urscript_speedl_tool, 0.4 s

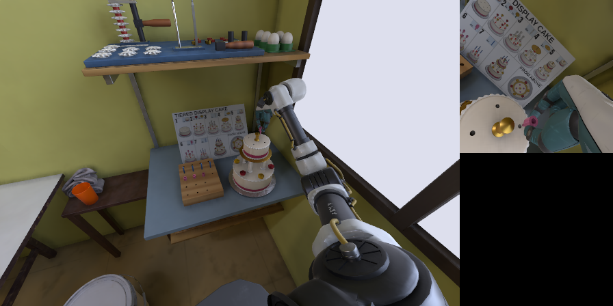R 138 398 640, -1 100 2, -46 -2 89, 3, tips 15 33 124, 17 58 125, 7 45 63, -10 43 56, -22 42 51. Base. Head -32 40. Camera 699, 0 65 76, 100 0 0

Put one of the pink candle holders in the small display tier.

speedl(in_tool([0.001, 0.000, 0.013, 0.00, 0.00, 0.00]), a=5)
rq_move(255)
set_thumb([0.000, 0.000, 0.000])
set_index([0.000, 0.000, 0.000])
set_middle([0.000, 0.000, 0.000])
set_ring([0.000, 0.000, 0.000])
set_little([0.000, 0.000, 0.000])
set_base([0.000, 0.000, 0.000])
set_head([0.00, 0.00])
